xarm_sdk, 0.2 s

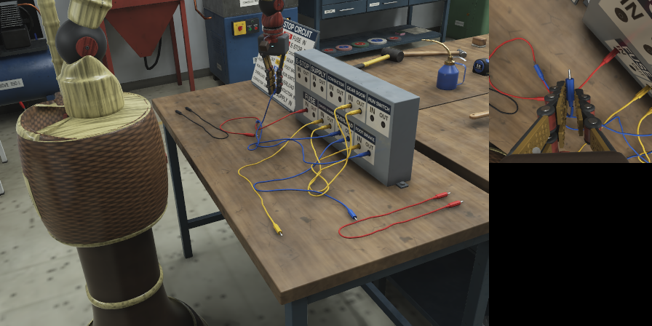R 624 79 162, 1 1 -100, 72 -69 0, 10. Base. Camera -33 -1325 716, 31 82 -47, 92 -38 -7
arm.set_servo_cartesian([624.5, 79.3, 162.2, -179.8, -1.0, 46.1])
arm.set_gripper_position(66)
base.move(0.0, 0.0, 0.0)

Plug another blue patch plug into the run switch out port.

arm.set_servo_cartesian([623.9, 18.8, 179.5, -179.7, -0.2, 40.1])
arm.set_gripper_position(0)
base.move(0.0, -0.1, 0.0)
